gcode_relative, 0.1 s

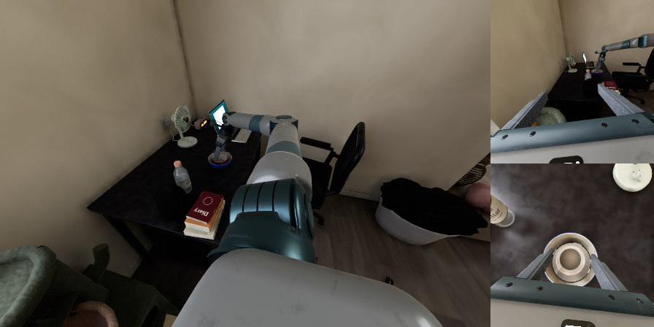R 448 -852 92, 35 0 -94, -1 -100 0, 92. L 585 21 378, 19 -95 -25, -98 -20 2, 128. Camera 76 -86 678, 20 -76 -62, -97 -26 0

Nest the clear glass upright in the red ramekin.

T1 G91 G1 X0.0 Y0.0 Z0.0 A0.0 B0.0 C0.0 S109.7
